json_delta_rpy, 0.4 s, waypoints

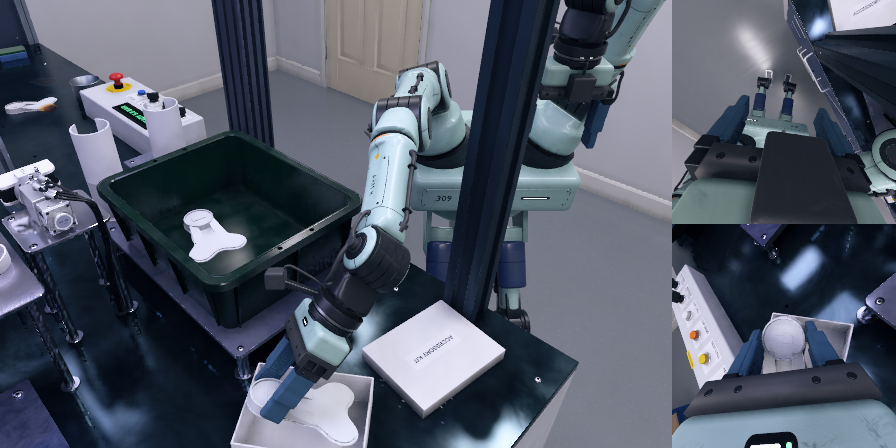R 627 -444 100, 37 -60 -71, -93 -25 -27, 58. L 297 -18 296, 0 0 -100, 0 -100 0, 94. Camera 1037 -353 679, -80 -1 -60, -1 100 -1

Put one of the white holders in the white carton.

{"right": {"position": {"x": 0.2, "y": -0.1, "z": -45.8}, "rotation": {"roll": 0.0, "pitch": 0.3, "yaw": 1.0}, "grip": 0.41}, "left": {"position": {"x": 0.1, "y": 0.0, "z": 0.1}}}
